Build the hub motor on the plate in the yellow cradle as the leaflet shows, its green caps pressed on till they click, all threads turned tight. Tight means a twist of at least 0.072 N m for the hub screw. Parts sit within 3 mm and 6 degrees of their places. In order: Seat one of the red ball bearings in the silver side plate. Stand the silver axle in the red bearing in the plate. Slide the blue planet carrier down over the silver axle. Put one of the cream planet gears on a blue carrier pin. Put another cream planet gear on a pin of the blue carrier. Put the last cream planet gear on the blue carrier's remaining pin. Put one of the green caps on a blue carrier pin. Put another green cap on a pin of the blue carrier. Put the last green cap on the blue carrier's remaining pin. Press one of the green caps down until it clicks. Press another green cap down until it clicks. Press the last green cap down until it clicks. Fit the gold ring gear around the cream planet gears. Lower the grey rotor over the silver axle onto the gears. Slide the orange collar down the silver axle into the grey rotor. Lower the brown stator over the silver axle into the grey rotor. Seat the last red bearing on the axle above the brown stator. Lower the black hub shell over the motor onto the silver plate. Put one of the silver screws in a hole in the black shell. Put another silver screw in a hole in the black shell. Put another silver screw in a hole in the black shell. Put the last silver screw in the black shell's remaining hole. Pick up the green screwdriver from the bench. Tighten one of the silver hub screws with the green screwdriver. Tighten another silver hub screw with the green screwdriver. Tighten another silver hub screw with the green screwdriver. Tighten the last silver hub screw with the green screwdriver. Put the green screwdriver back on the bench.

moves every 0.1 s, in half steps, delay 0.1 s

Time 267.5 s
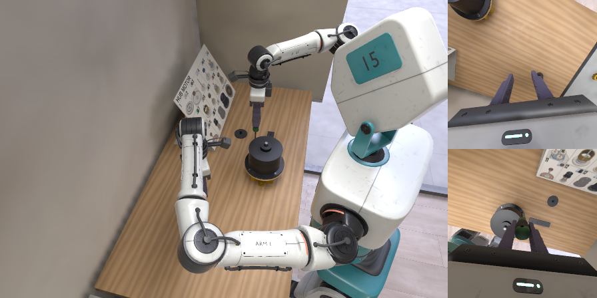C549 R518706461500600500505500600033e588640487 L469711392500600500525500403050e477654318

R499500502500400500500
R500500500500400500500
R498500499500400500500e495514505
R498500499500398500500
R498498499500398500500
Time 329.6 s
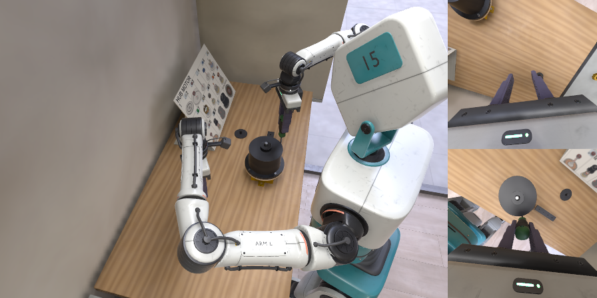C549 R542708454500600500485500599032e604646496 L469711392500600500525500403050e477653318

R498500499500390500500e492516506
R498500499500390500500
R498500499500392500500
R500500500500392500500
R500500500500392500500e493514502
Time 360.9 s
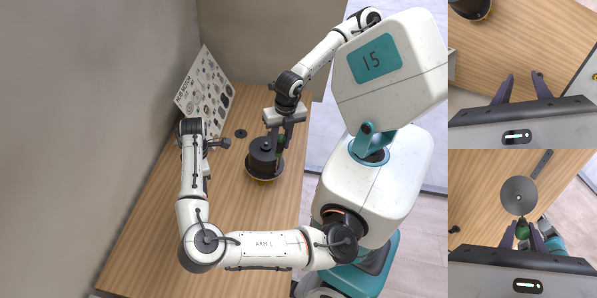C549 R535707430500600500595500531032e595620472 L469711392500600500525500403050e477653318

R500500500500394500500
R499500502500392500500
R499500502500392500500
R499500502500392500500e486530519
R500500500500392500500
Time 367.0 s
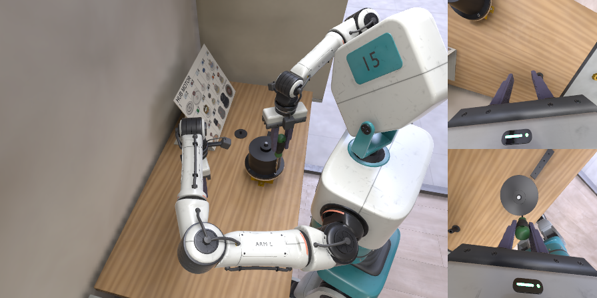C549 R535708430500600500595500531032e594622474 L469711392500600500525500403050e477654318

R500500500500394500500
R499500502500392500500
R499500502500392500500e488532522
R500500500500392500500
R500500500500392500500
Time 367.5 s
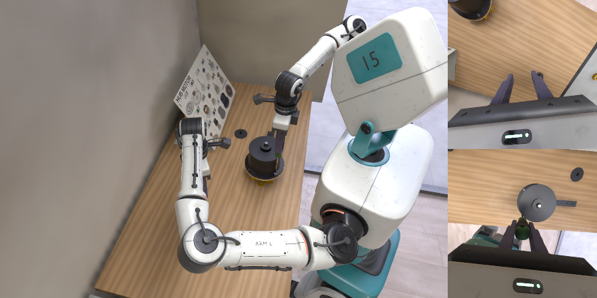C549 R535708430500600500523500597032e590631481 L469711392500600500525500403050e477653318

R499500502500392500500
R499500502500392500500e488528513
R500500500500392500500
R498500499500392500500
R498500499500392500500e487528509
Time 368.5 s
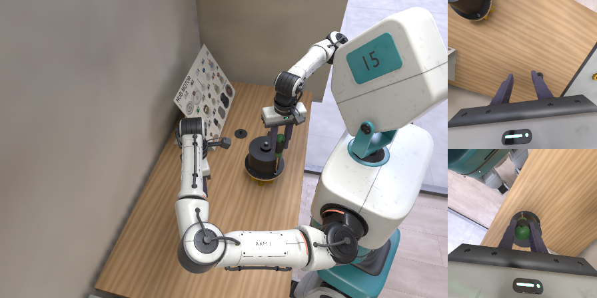C549 R535708430500600500404500472032e583648488 L469711392500600500525500403050e477653318

R499500498500392500500e487522501
R499500498502392501500
R501500498502394501500
R502500501500408500500e492516500
R502500501500428500500e502492499
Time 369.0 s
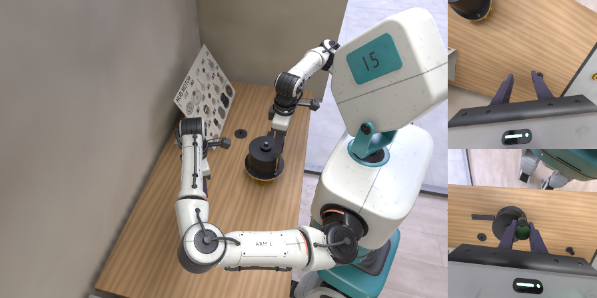C549 R535708430500600500473500404032e579656489 L469711392500600500525500403050e477654318

R500500500500458500500
hold
hold
R500498500
R500498500500500500500
hold
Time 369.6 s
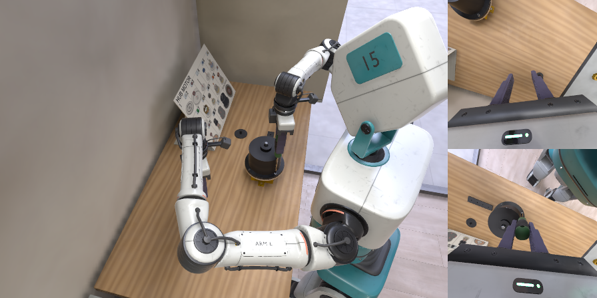C549 R535708430500600500499500400032e579655489 L469711392500600500525500403050e477653318

R500504500e502498501
R500512500e502498501
R500512500500516500500
R500506500500544500500
R500504500500572500500
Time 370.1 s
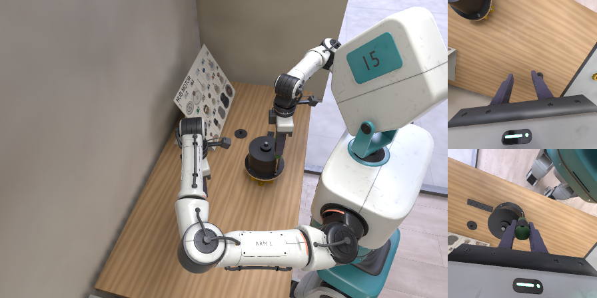C549 R535709430500600500490500401032e580655489 L469711392500600500525500403050e477653318

R500504500500594500500
R500504500500606500500e513474497
R499504502498610499500
R499504502498610499500
R502504501500608500500e514470494
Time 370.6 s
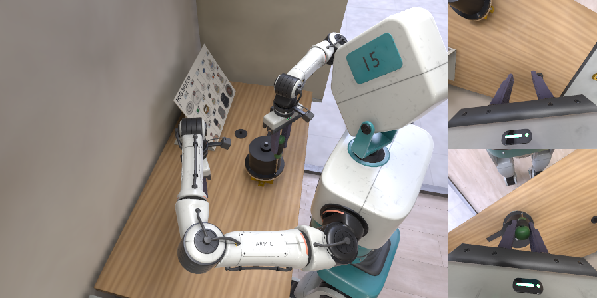C549 R535709430500600500414500449032e582649488 L469711392500600500525500403050e477654318

R502504501500610500500
R502504501500610500500
R500504500500608500500
R500504500500608500500e513468489
R502504501500610500500
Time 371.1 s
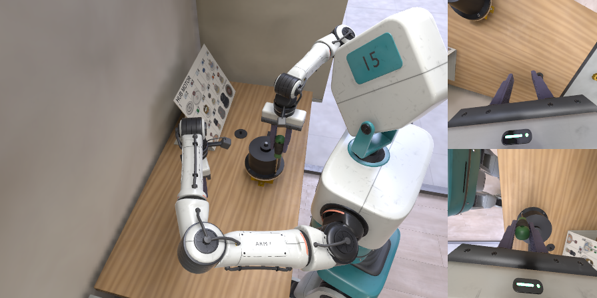C549 R535709430500600500413500549032e585642486 L469711392500600500525500403050e477654318

R502504499500610500500
R502504499500608500500e513468483
R501504498500608500500
R501504498500608500500
R501504498500608500500e515464477
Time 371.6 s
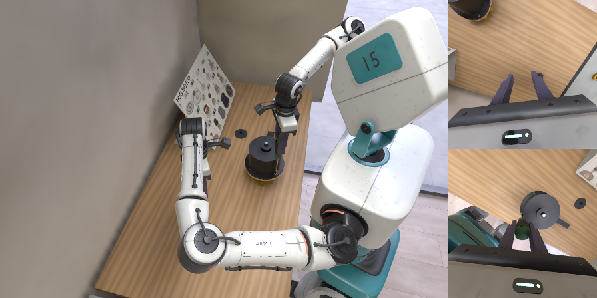C549 R535709430500600500498500600032e589633482 L469711392500600500525500403050e477653318

R501504498500610500500
R501504498500610500500
R501504498500608500500
R501504498500608500500e514462464
R501504498500600500500
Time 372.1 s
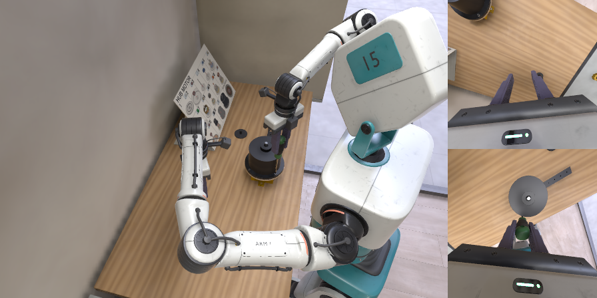C549 R535709430500600500585500552032e593624475 L469711392500600500525500403050e477653318

R500504500500586500500
R500504500500558500500
R500504500500526500500
hold
hold
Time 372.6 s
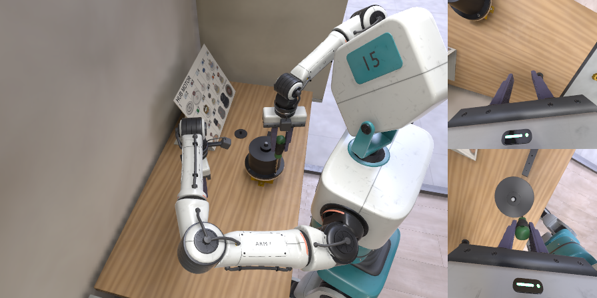C549 R535709430500600500600500499032e595617468 L469711392500600500525500403050e477653318

R500496500
R500488500500494500500
R500488500500470500500
R500496500500440500500
R500500500500414500500
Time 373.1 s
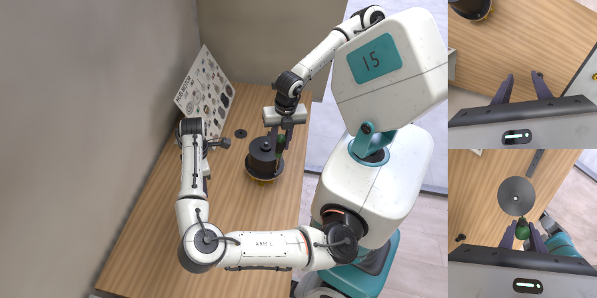C549 R535708430500600500599500515032e595618469 L469711392500600500525500403050e477653318

R500500500500400500500e488530530
R501500502500394500500
R502500501500392500500
R500500500500392500500
R499500502500392500500e486532521
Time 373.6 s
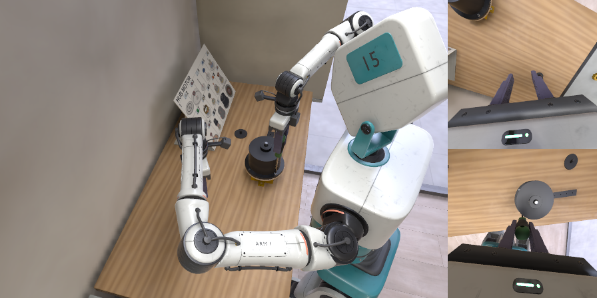C549 R536708430500600500542500591032e592627478 L469711392500600500525500403050e477653318

R499500502500392500500
R498500499500392500500
R498500499500392500500e485530517
R500500500500392500500
R500500500500392500500
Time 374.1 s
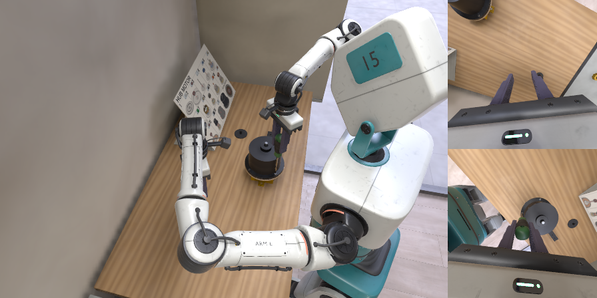C549 R535708430500600500443500582032e588636484 L469711392500600500525500403050e477653318

R500500500500392500500e487530511
R498500499500392500500
R498500499500392500500
R500500500500392500500e486528506
R500500500500392500500
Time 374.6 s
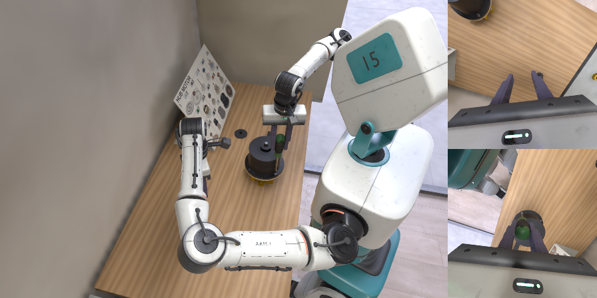C549 R535708430500600500400500493032e584645487 L469711392500600500525500403050e477653318

R501500498500390500500e487524503
R499500498502390501500
R501500498502392501500
R501500498500394500500e489524503
R500500500500408500500
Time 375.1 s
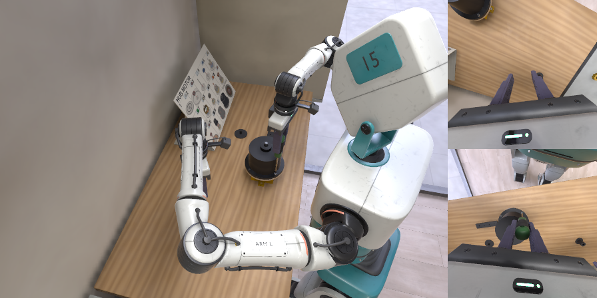C549 R535708430500600500456500410032e581652488 L469711392500600500525500403050e477654318

R500500500500428500500
R500500500500458500500
hold
hold
R500508500
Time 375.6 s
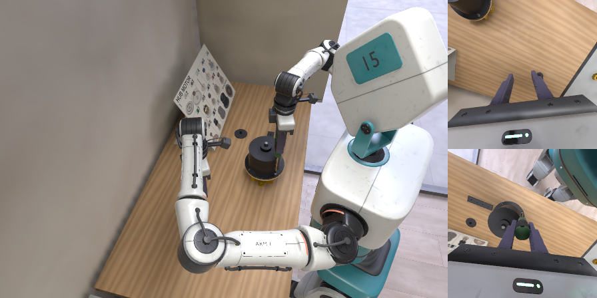C549 R535708430500600500499500400032e579656489 L469711392500600500525500403050e477653318

R500514500500504500500
R500512500500530500500
R500504500500560500500e507482498
R500504500500584500500
R500504500500602500500
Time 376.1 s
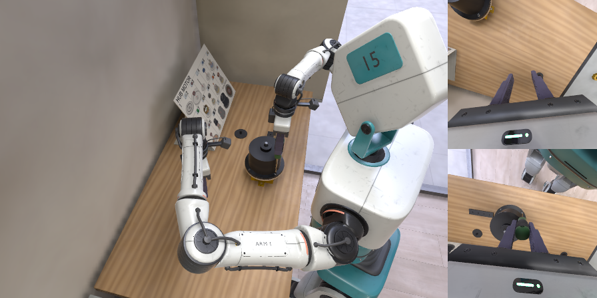C549 R535709430500600500468500405032e580655489 L469711392500600500525500403050e477653318

R500504500500608500500
R499504502498610499500e513474497
R499504502498610499500
R502504501500610500500
R502504501500610500500e512474493
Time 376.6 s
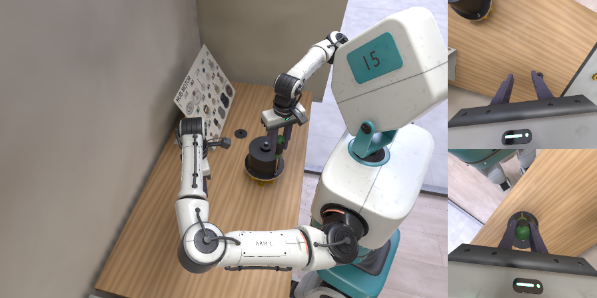C549 R535709430500600500402500478032e583648488 L469711392500600500525500403050e477653318

R502504501500610500500
R502504501500610500500e513468489
R500504500500610500500
R501504498500610500500
R501504498500610500500e514468485
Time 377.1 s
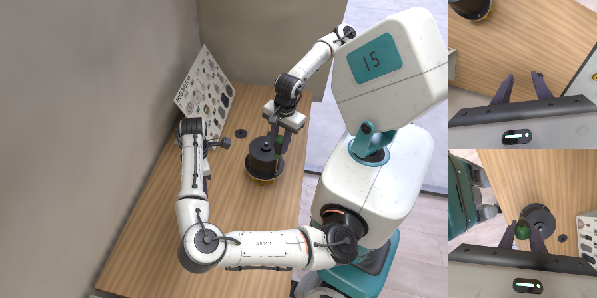C549 R535709430500600500432500573032e586640486 L469711392500600500525500403050e477653318

R502504499500608500500
R502504499500608500500
R501504498500610500500
R501504498500610500500e514464479
R501504498500610500500
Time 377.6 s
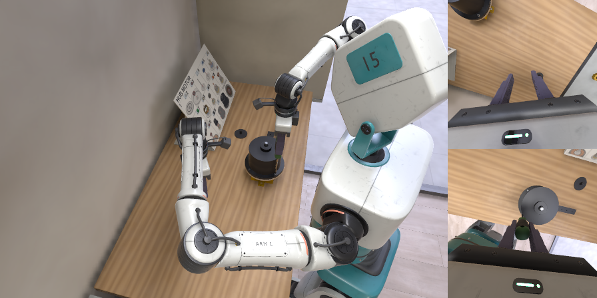C549 R535709430500600500529500596032e589632481 L469711392500600500525500403050e477654318

R501504498500610500500
R501504498500610500500e515462469
R500504500500606500500
R500504500500592500500
R500504500500574500500
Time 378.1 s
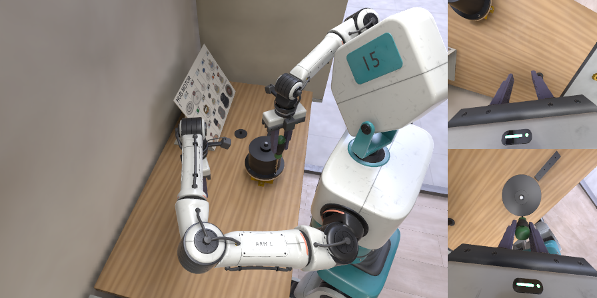C549 R535709430500600500597500526032e593622474 L469711392500600500525500403050e477654318

R500504500500544500500
hold
hold
R500496500
R500488500500494500500
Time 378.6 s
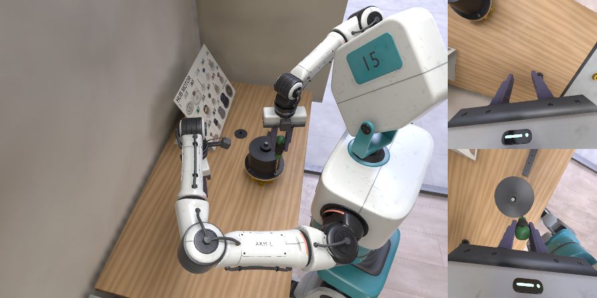C549 R535709430500600500600500499032e595619470 L469711392500600500525500403050e477654318

R500488500500470500500
R501496498500442500500
R500500500500416500500
R499500502500400500500e488530528
R499500502500394500500
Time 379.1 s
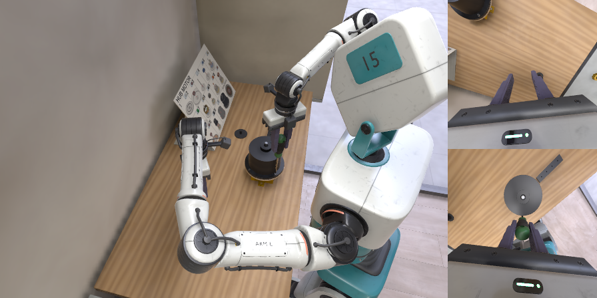C549 R535708430500600500587500549032e593623475 L469711392500600500525500403050e477653318

R500500500500392500500
R500500500500392500500
R499500502500392500500e488530520
R499500502500392500500
R500500500500392500500
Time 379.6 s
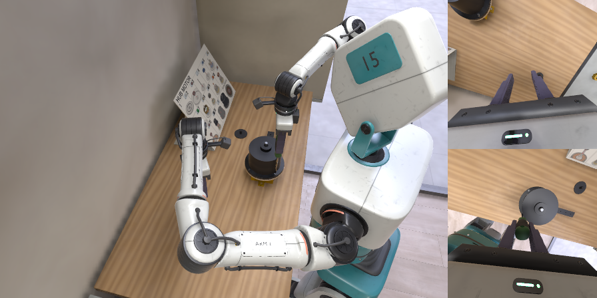C549 R535708430500600500502500600032e590632481 L469711392500600500525500403050e477654318

R500500500500392500500
R499500502500392500500e488528513
R498500499500392500500
R499500498500390500500
R498500499500390500500e487528509
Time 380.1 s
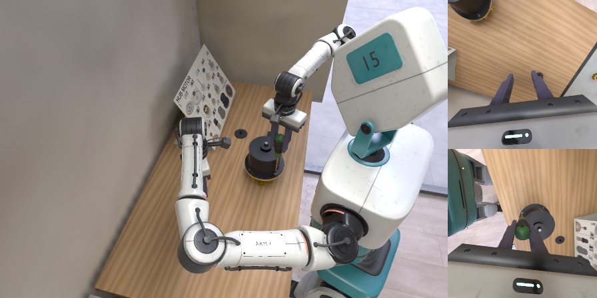C549 R535708430500600500415500553032e586641486 L469711392500600500525500403050e477653318

R500500500500392500500
R500500500500392500500
R500500500500392500500e486526505
R498500499500392500500
R501500498500392500500
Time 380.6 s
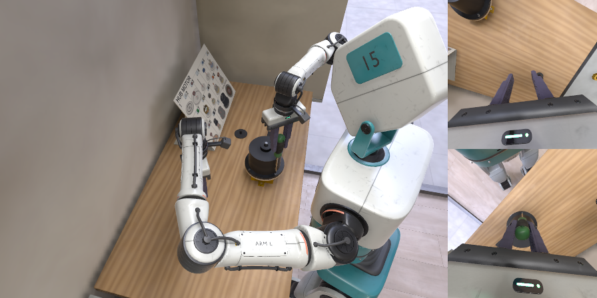C549 R535708430500600500412500453032e582649488 L469711392500600500525500403050e477653318

R501500498502392501500e487522501
R501500498502394501500
R501500498500408500500
R500500500501426498500
R500500500500458500500
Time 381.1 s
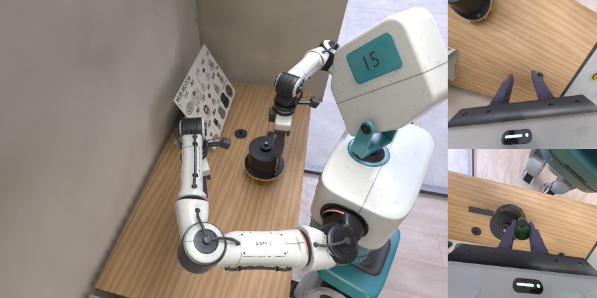C549 R535708430500600500487500401032e579656489 L469711392500600500525500403050e477653318

hold
R500498500500498500500
hold
R500500500
hold
R500508500
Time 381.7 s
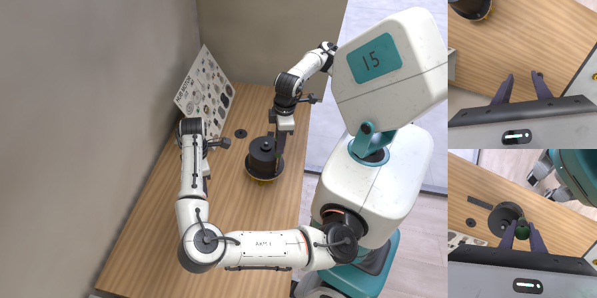C549 R535708430500600500500500400032e578658489 L469711392500600500525500403050e477653318

R500514500500506500500
R500510500500530500500e506492502
R500504500500560500500e508484500
R500504500500584500500
R499504502500600500500
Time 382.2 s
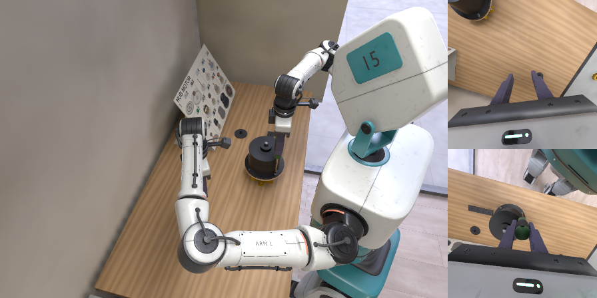C549 R535709430500600500476500403032e579656489 L469711392500600500525500403050e477653318

R499504502498608499500e515474500
R501504502498610499500
R502504501500610500500
R502504499500610500500
R500504500500608500500e512472493
